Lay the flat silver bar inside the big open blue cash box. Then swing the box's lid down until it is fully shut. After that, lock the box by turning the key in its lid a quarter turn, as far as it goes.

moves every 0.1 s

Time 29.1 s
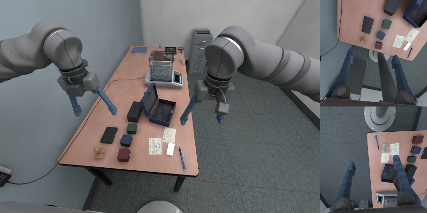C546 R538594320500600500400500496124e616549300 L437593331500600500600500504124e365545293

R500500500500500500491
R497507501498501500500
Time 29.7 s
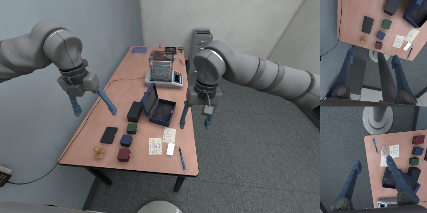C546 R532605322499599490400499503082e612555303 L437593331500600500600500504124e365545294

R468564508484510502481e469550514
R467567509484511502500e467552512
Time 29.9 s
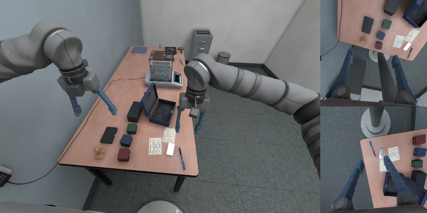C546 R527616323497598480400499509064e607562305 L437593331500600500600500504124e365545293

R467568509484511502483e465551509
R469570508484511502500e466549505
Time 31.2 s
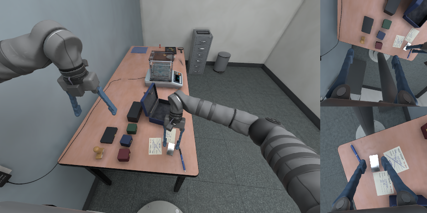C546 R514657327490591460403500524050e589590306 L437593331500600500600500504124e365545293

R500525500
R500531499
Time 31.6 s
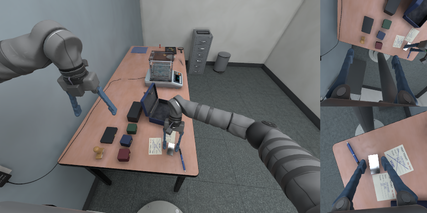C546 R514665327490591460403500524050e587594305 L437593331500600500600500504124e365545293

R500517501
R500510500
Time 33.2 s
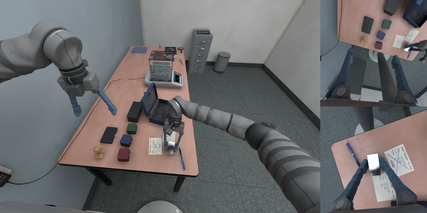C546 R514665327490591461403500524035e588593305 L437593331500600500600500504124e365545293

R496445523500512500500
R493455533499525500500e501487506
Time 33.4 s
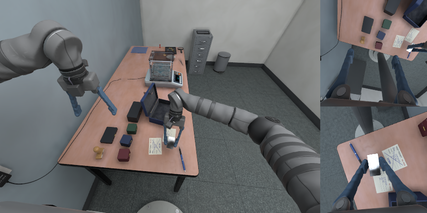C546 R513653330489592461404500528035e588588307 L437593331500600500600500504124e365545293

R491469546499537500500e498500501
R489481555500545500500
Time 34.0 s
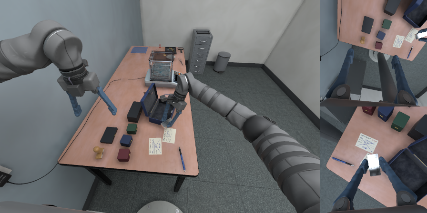C546 R508645359465591479450501586035e583590308 L437593331500600500600500504124e365545293

R488498571501551500500
R488498570501551500500
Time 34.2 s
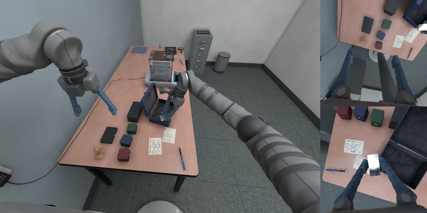C546 R506644370461591489476501597035e579591309 L437593331500600500600500504124e365545293

R490500563502547500500e474499505
R492502554502541500500e478497505
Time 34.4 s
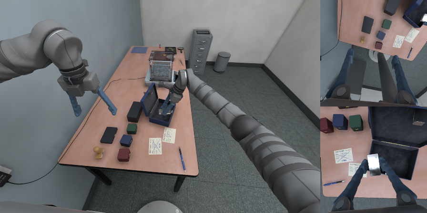C546 R505644381459591500504502600035e574591310 L437593331500600500600500504124e365545293

R494507540502530500500e483496504
R496511528501520500500e487496503
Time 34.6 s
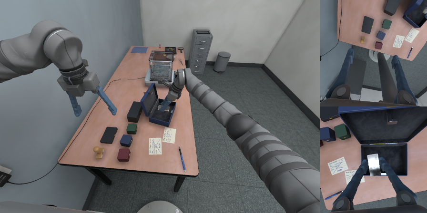C546 R504645389460591509524501597035e570590311 L437593331500600500600500504124e365545293

R497516516e490499501
R499518509
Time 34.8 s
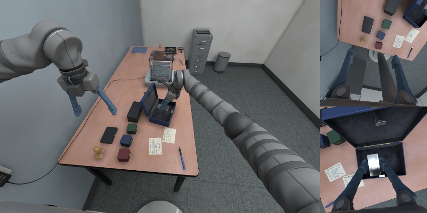C546 R503647392461591512531501595035e568590311 L437593331500600500600500504124e365545293

R499514504
hold
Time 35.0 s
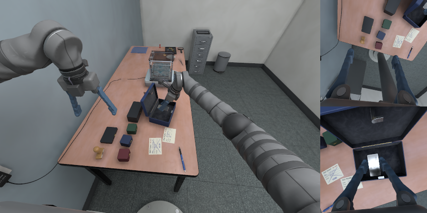C546 R503651393461591513533501594035e567590311 L437593331500600500600500504124e365545293

hold
hold
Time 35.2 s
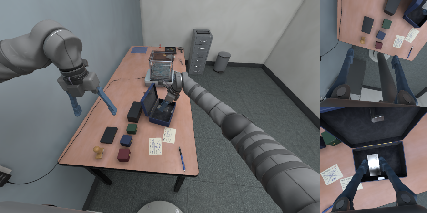C546 R503651393461591513533501595035e567591311 L437593331500600500600500504124e365545293

hold
R501510500
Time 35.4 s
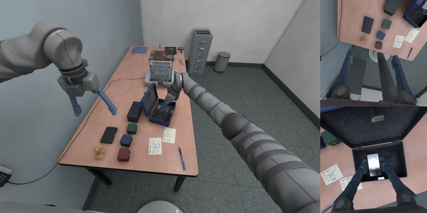C546 R503651393461591513533500595035e567591311 L437593331500600500600500504124e365545293

R501520500
R500531500
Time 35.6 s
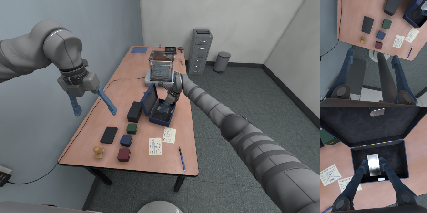C546 R503655393461591513533501595035e566591311 L437593331500600500600500504124e365545293

R500534500
R500530500501501500500
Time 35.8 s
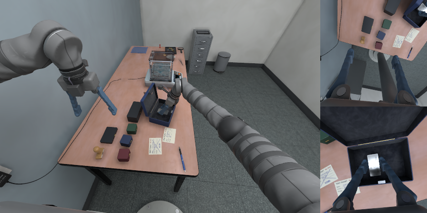C546 R503661393461591513533501595035e564593310 L437593331500600500600500504124e365545293

R500524499
R501517500
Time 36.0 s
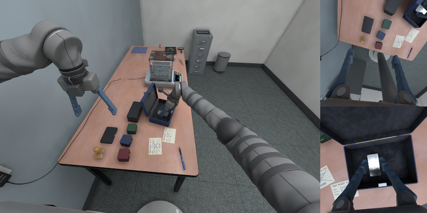C546 R503665393461591514533500594035e563595309 L437593331500600500600500504124e365545293

R500513500500500500515
hold
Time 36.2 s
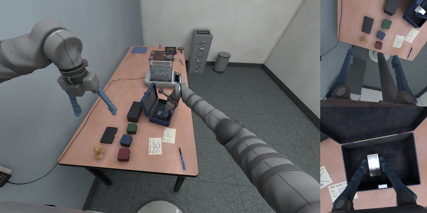C546 R503667393461591514533500594035e562595309 L437593331500600500600500504124e365545293

hold
hold
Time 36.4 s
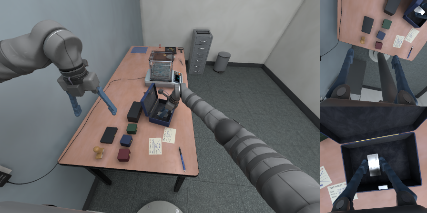C546 R503668393461591513533500594042e561595309 L437593331500600500600500504124e365545293

hold
hold
hold
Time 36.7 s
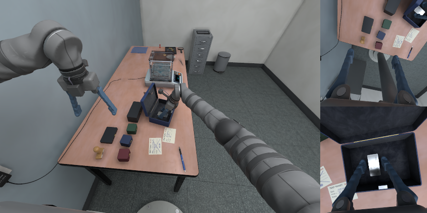C546 R503668393461591513533500594050e561595309 L437593331500600500600500504124e365545293

hold
R500488500
R500474500
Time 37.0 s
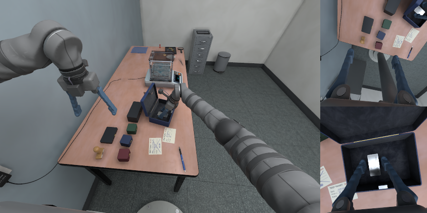C546 R503667393461591513533500594050e561595309 L437593331500600500600500504124e365545293

R499455501501500500500
R497441502502501500495
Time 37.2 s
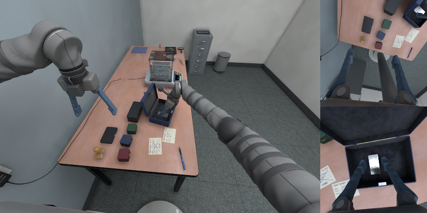C546 R503661393461591514533500594050e564594310 L437593331500600500600500504124e365545293

R493431506505503499500e518482507
R488427508509505498491e517475509
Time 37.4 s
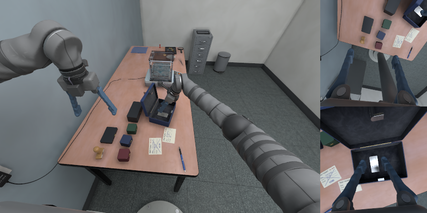C546 R502653394462591515534498594050e568591311 L437593331500600500600500504124e365545293

R483426511512506497500e512471510
R479428513513507497488e507463513
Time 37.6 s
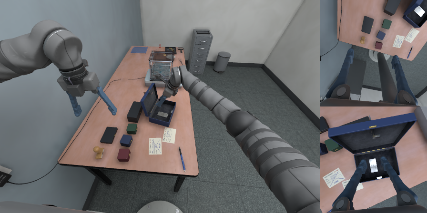C546 R500637396464590524538491592041e570586312 L437593331500600500600500504124e365545293

R468435516514507498500e493460514
R457444520514507498500e477460514
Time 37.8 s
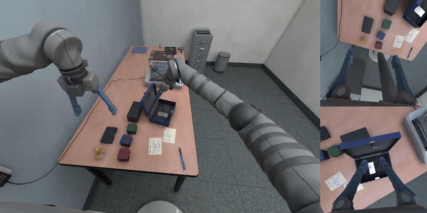C546 R495626399467589532541483589038e570580315 L437593331500600500600500504124e365545293

R444460524515507498500e459463512
R439476527514507498500e445467508
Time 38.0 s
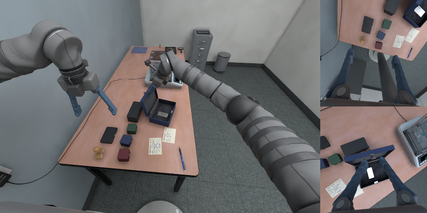C546 R487618402470586541545475586038e565573317 L437593331500600500600500504124e365545293

R442494525514506498500e444475503
R451508521512505498500e449486499
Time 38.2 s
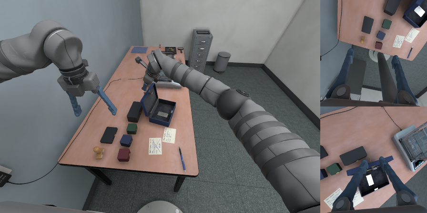C546 R477616407472583548547468582038e555568318 L437593331500600500600500504124e365545294

R467523515e462500496
R481534509505501500500
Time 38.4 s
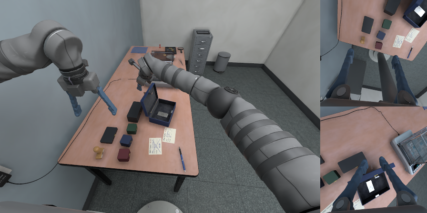C546 R470618410475581553549463579038e547567317 L437593331500600500600500504124e365545294

R493540504
R500541501
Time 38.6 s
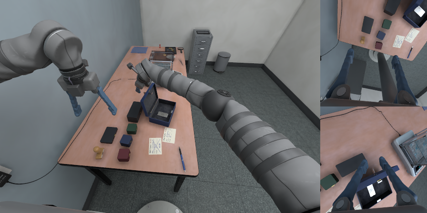C546 R468625411475580555549462578038e544570316 L437593331500600500600500504124e365545293

R502534499
R502525499
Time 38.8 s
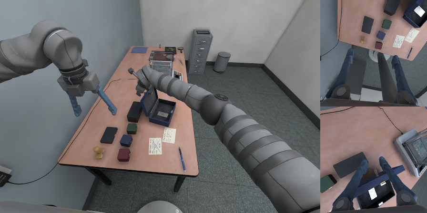C546 R468631411474580555549462578038e544573316 L437593331500600500600500504124e365545293

R501514500
R501507500
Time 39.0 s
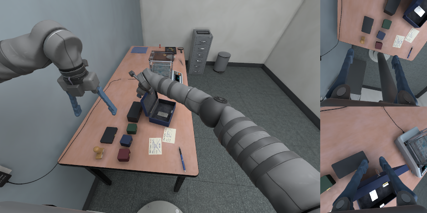C546 R469634411474579555549462578038e544575315 L437593331500600500600500504124e365545293

hold
hold
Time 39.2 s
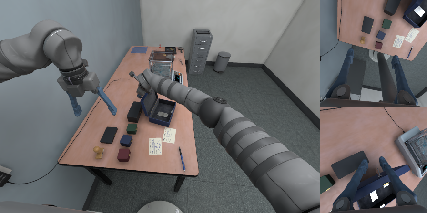C546 R469635411474579555549462578038e544575315 L437593331500600500600500504124e365545293

R500500500
hold
R504498498499500499500
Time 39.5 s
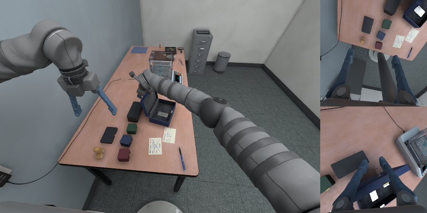C546 R469635411474579555549462578038e544575315 L437593331500600500600500504124e365545293

R513495495
R523492492497499498500
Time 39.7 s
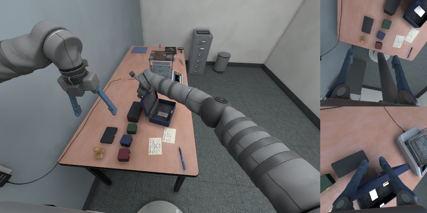C546 R470634410475580555549462579038e545575316 L437593331500600500600500504124e365545293

R531490490495499496500
R537489488493498494500
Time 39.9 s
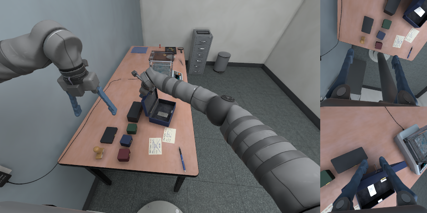C546 R474633408476581553547462580038e551574317 L437593331500600500600500504124e365545293

R542491486492498493500
R546493485490497492500
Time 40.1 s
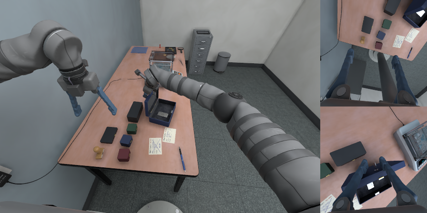C546 R481631406478584549545464582038e556571317 L437593331500600500600500504124e365545293

R548498483488497491500
R549503483487497490500
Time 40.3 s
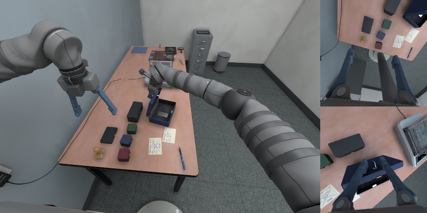C546 R489630404482588544542467584038e562568318 L437593331500600500600500504124e365545293

R549509483486498490500
R546516484486498490500
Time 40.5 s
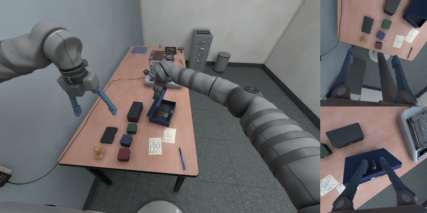C546 R495631401485591539540470587038e565566318 L437593331500600500600500504124e365545293

R543522485486498490500
R538526487487498491500
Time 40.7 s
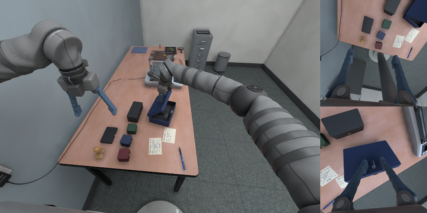C546 R504635398491595529536476590038e567565318 L437593331500600500600500504124e365545293

R531527489489499493500
R524526491491499494500
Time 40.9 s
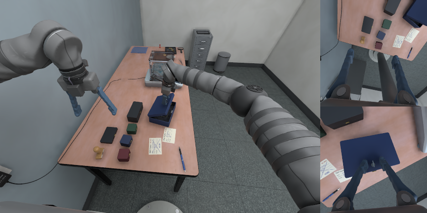C546 R510639396495597523535480592038e567566318 L437593331500600500600500504124e365545293

R518524493493500495500
R513521495494500496500
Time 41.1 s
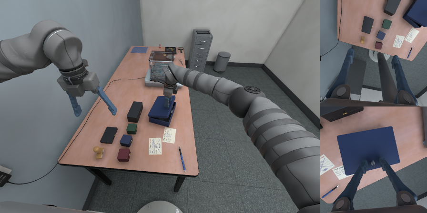C546 R513643395498598518534484593038e566567318 L437593331500600500600500504124e365545293

R510518496495500496500
R507515497496500497500
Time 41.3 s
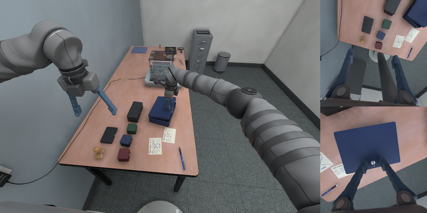C546 R515647394500599515534486593038e564568318 L437593331500600500600500504124e365545293

R505513498497500498500
R504512499497500498500
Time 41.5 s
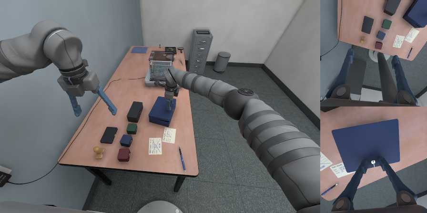C546 R516649394501599513533487593038e563569318 L437593331500600500600500504124e365545293

R504511499497500498500
R503510499
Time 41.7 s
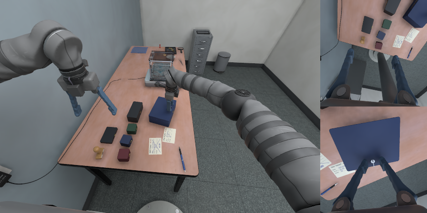C546 R517651393502599511533489594038e561570318 L437593331500600500600500504124e365545293

R502508499498500499500
R502506499
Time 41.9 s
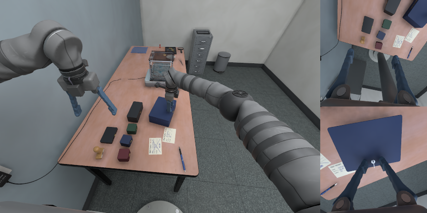C546 R517652393503599510533490594038e559570318 L437593331500600500600500504124e365545293

hold
hold
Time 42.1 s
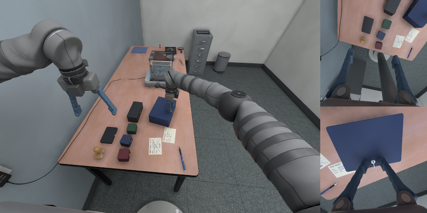C546 R517653393503600509533490594038e559571318 L437593331500600500600500504124e365545293

R500501500
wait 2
R500498500500500499486
R500495500500500499462
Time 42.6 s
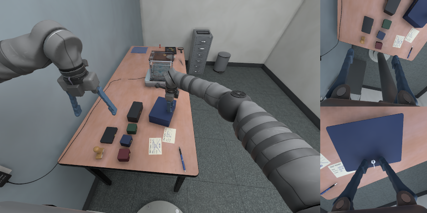C546 R517653393503600509533490594038e558571318 L437593331500600500600500504124e365545293

R500494500
hold
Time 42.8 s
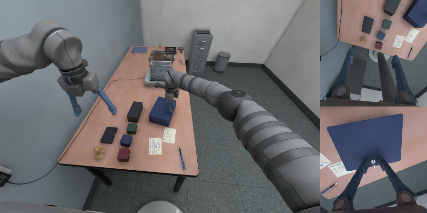C546 R517652393504600509533490594036e558570318 L437593331500600500600500504124e365545293

hold
hold
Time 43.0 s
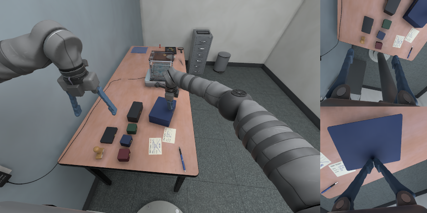C546 R517652393504599509533490594002e559570318 L437593331500600500600500504124e365545293

hold
R500500500
R500502500
R500505500500502501500
